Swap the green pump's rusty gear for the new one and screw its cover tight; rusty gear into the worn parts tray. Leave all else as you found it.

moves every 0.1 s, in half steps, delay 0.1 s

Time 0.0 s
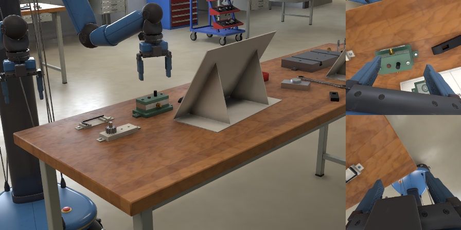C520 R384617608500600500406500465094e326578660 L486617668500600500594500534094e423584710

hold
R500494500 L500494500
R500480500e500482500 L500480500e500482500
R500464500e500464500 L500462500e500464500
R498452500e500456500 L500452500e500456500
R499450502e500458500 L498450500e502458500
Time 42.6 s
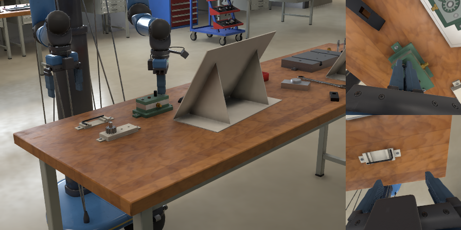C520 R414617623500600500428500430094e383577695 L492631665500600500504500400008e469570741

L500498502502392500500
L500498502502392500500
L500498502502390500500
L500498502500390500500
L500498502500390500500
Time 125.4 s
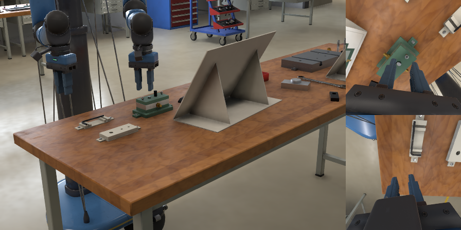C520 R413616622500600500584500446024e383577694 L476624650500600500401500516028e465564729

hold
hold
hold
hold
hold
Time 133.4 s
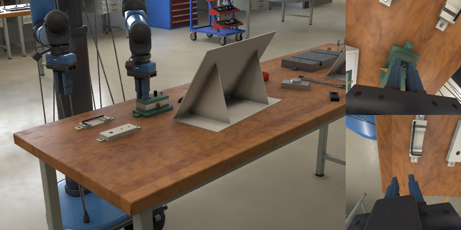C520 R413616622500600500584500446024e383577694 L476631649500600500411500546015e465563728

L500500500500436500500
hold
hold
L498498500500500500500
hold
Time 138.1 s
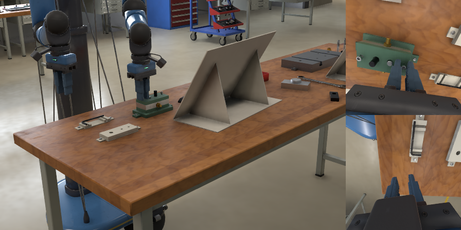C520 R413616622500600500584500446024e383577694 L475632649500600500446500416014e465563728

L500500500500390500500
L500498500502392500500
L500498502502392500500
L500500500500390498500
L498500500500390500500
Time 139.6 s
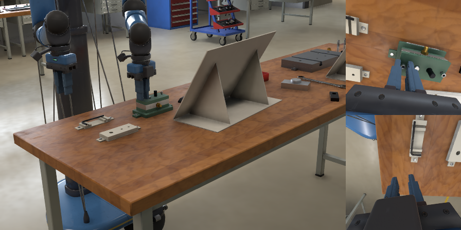C520 R413616622500600500584500446024e383577694 L475632649500600500563500578014e465564728

L500500500500390500500
L500500500500392500500
L500498500500392500500
L500498502500390500500
L500500502500390500500
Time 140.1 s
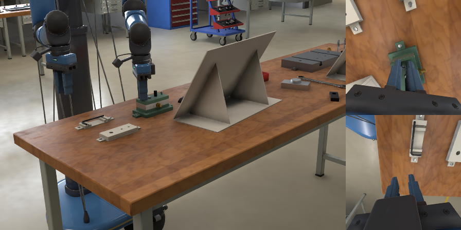C520 R413616622500600500584500446024e383577694 L475631649500600500455500589014e465563728

L500500500500390500485
L500500500500390500500
L500500500500398500500
L500500500500438500500
L500498500500480500500
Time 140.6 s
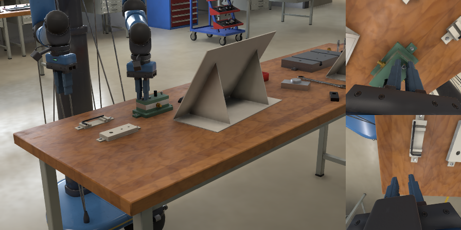C520 R413616622500600500584500446024e383577694 L476632649500600500402500518014e465563728

hold
hold
hold
hold
L502500500500546498500
L502500500500592498500
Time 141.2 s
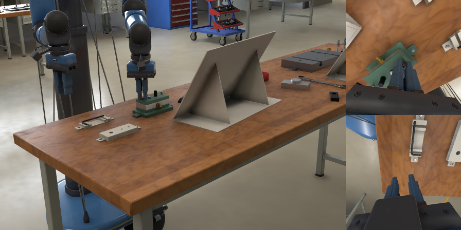C520 R413616622500600500584500446024e383577694 L475632649500600500401500514009e465563728

L502500500500608500500
L502500500500610500500
L502500500500610500500
L502500500500610500500
L502500500498610500500
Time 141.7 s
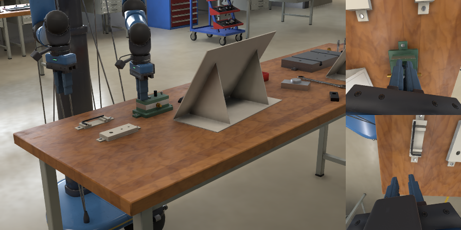C520 R413616622500600500584500446024e383577694 L475632649500600500461500592009e465563728

L500498500500610500500
L500498502500610500500
L500500502500610500500
L500500502500610500500
L500500502500608500500
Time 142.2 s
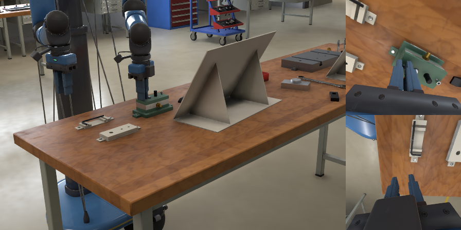C520 R413616622500600500584500446024e383577694 L475632649500600500560500580009e465564728

L500500502500608500500
L500498502500610500500
L500498502500610500500
L500500502500610500500
L502498501500610500500
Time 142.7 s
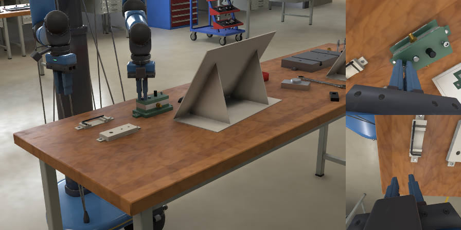C520 R413616622500600500584500446024e383577694 L475632649500600500598500479009e465563728

L502498501500610500500
L502498501500610500500
L502498501500610500500
L502500501500610500500
L502500501500608498500
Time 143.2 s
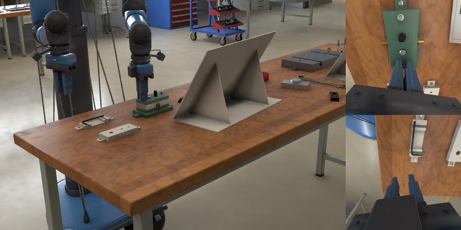C520 R413616622500600500584500446024e383577694 L475632649499600500530501405009e465563728

L502498501500608498500
L502498501500610500500
L502498501500610500500
L502498501500610500500
L502498501498610500500
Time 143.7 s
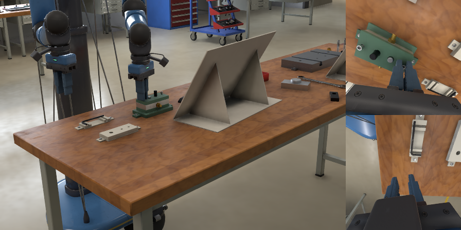C520 R413616622500600500584500446024e383577694 L475632649500600501433501426009e465563728

L502498501498602500510
L502498501500562500506
L502498500500522500500
hold
hold
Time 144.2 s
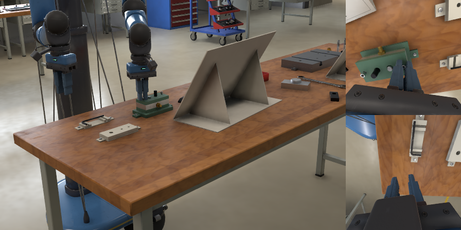C520 R413616622500600500584500446024e383577694 L475632649500600500406500467013e465563728

hold
L500500500500492500500
L500500500500454498500
L499500502500412498500
L499500502500394500500
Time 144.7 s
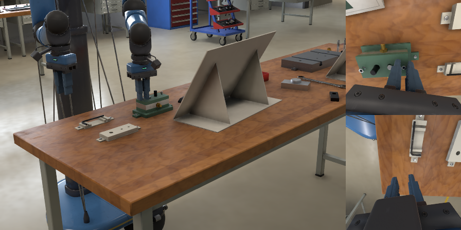C520 R413616622500600500584500446024e384577694 L476632649501600500417500445015e465563728

L500500500500390500500
L500498500500390500500
L500500500500390500500
L500500500500390500500
L500498500500390500500
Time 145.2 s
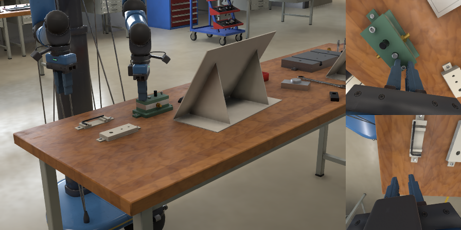C520 R413616622500600500584500446024e383577694 L476632649500600500516500401015e465563728

L500498500500390500500
L500500500500390500500
L500500500500390500500
L500500500500390502500
L500500500500390502500
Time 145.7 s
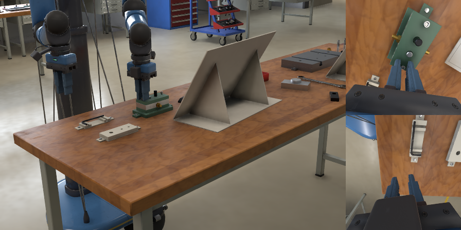C520 R413616622500600500584500446024e383577694 L475632649500600500589500455015e465563728

L500500500500392500500
L498498500502392500500
L498498500502390500500
L500500500500390500500
L500500502500392500500
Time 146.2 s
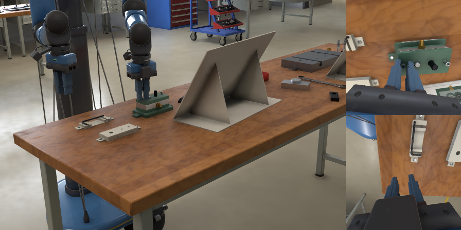C520 R413616622500600500584500446024e383577694 L475632649500600500584500554015e465563728

L500500502500390500500
L500500500500390500500
L500500500500390500500
L500498500500390500500
L500498500500390500500
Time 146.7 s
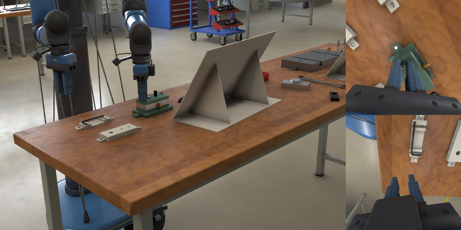C520 R413616622500600500584500446024e383577694 L476632649500600500495500600015e465563728

L500500500500392500500
L500500500500390500500
L500498500502390500485
L500498500502390500500
L500500500500398498500
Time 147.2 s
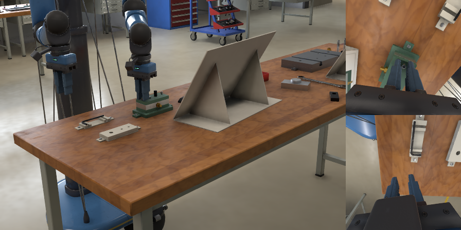C520 R413616622500600500584500446024e383577694 L476632649500600500411500546015e465563728

L500500500500438498500
L502500500500478500500
hold
hold
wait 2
L502500500500546500500
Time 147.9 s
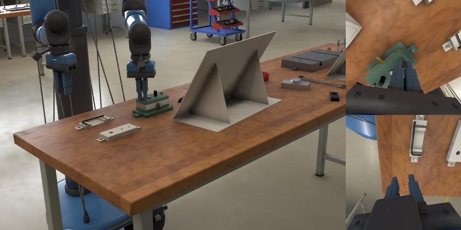C520 R413616622500600500584500446024e383577694 L475632649500600500400500509008e465563728

L502500500500594500500
L502500500498610500500
L502500500498610500500
L502500500500610500500
L502500500500612500500
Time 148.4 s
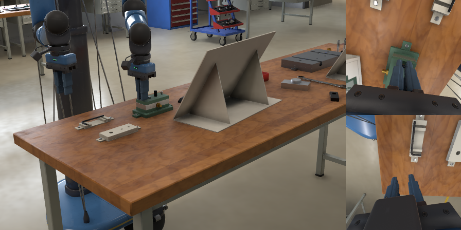C520 R413616622500600500584500446024e383577694 L475632649500600500442500581008e465563728

L500500500500612500500
L500500500500610500500
L500500500500608500500
L500500502498610500500
L500500502498610500500
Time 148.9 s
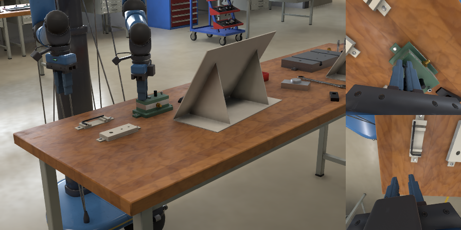C520 R413616622500600500584500446024e383577694 L475632649500600500542500591008e465564728

L500500502500610500500
L500500502502610500500
L500500502500610500500
L500500502500610500500
L500500502500610500500
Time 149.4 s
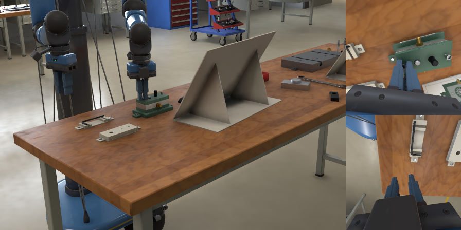C520 R413616622500600500584500446024e383577694 L475632649499600500598501520008e465563728

L502500501500608500500
L502500501500610500500
L502500501500610498500
L502500501500608498500
L502500501500608500500
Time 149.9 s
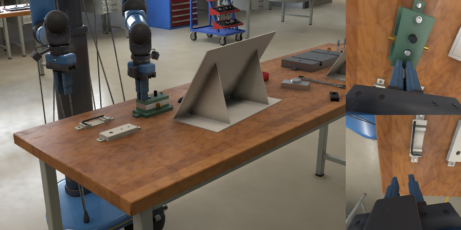C520 R413616622500600500584500446024e383577694 L475632649499600500566501425008e465563728

L502500501500610500500
L502500501500610500500
L502500501500610500500
L502500501500610500500
L502500501498610500500
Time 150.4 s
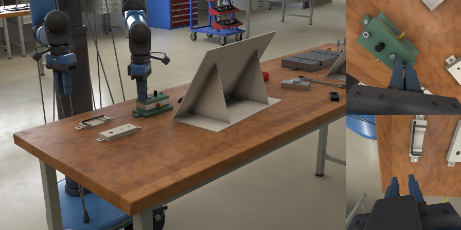C520 R413616622500600500584500446024e383577694 L475632649500600501459501409008e465563728

L502500501498610500500
L502500501500602500510
L502500500500562498506
L502500500500522498500
hold
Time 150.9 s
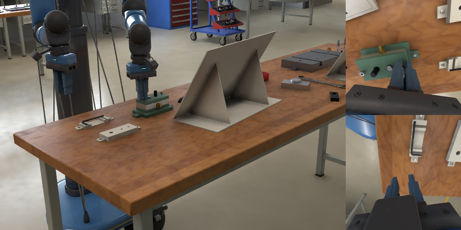C520 R413616622500600500584500446024e383577694 L475632649500600501406500465008e465563728

hold
hold
L500500500500492500500
L500500502500454500500
L500498502500412500500
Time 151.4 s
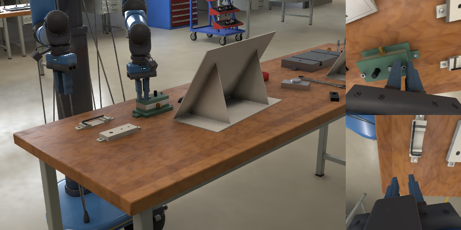C520 R413616622500600500584500446024e384577694 L476632649501600500407501464014e465563728

L500500500500394500500
L500500500500390500500
L500500500500390500500
L498500500500390500500
L498500500500390500500
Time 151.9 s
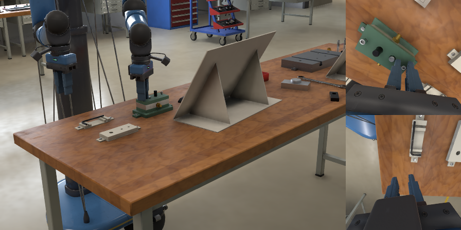C520 R413616622500600500584500446024e383577694 L476632649500600500485500401014e465563728

L498498500500392500500
L500498500500392500500
L500500500500390500500
L500500500500390500500
L500500500502390500500
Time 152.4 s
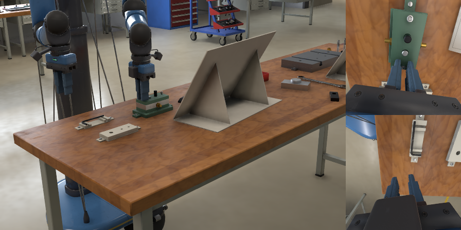C520 R413616622500600500584500446024e383577694 L475632649500600500571500429014e465563728

L500498500502390500500
L500498500500390500500
L500500502500390500500
L500500502500390500500
L500500500500390500500
